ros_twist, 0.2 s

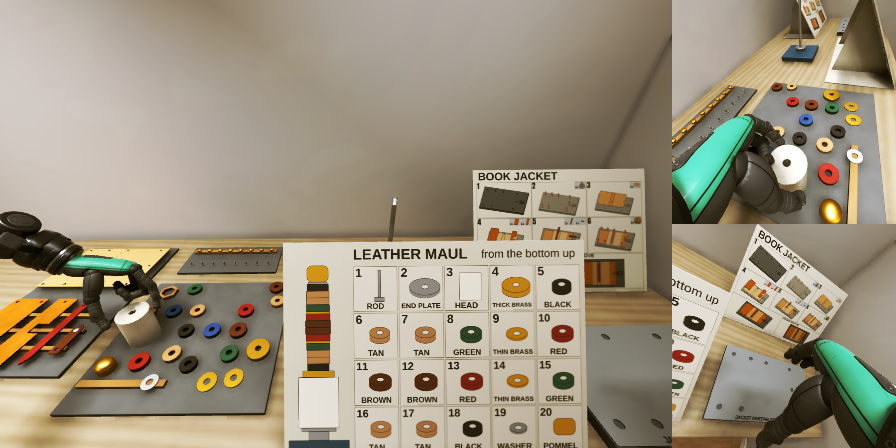R 379 -425 251, 0 0 -100, 97 -26 0, 96, tips 15 -12 123, 21 106 124, 4 106 125, -13 107 122, -28 104 102. L 479 426 76, -35 -32 -88, -68 73 1, 44, tips 15 -6 124, 15 -87 125, 6 -43 74, -10 -40 66, -22 -39 60. Base. Camera 158 6 465, 87 6 -49, 7 -100 -1

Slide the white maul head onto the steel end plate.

right_twist: {linear: {x: 0.000, y: 0.000, z: 0.000}, angular: {x: 0.00, y: 0.00, z: 0.00}}
right_gripper: {position: 0.096}
right_thumb: {thumb_x: 0.000, thumb_y: 0.000, thumb_z: 0.000}
right_index: {index_x: 0.000, index_y: 0.000, index_z: 0.000}
right_middle: {middle_x: 0.000, middle_y: 0.000, middle_z: 0.000}
right_ring: {ring_x: 0.000, ring_y: 0.000, ring_z: 0.000}
right_little: {little_x: 0.000, little_y: 0.000, little_z: 0.000}
left_twist: {linear: {x: 0.000, y: 0.000, z: 0.000}, angular: {x: 0.00, y: 0.00, z: 0.00}}
left_gripper: {position: 0.037}
left_thumb: {thumb_x: -0.001, thumb_y: -0.026, thumb_z: 0.000}
left_index: {index_x: 0.000, index_y: 0.025, index_z: 0.000}
left_middle: {middle_x: 0.000, middle_y: 0.000, middle_z: 0.000}
left_ring: {ring_x: 0.000, ring_y: 0.000, ring_z: 0.000}
left_little: {little_x: 0.000, little_y: 0.000, little_z: 0.000}
cmd_vel: {linear: {x: 0.000, y: 0.000}, angular: {z: 0.00}}
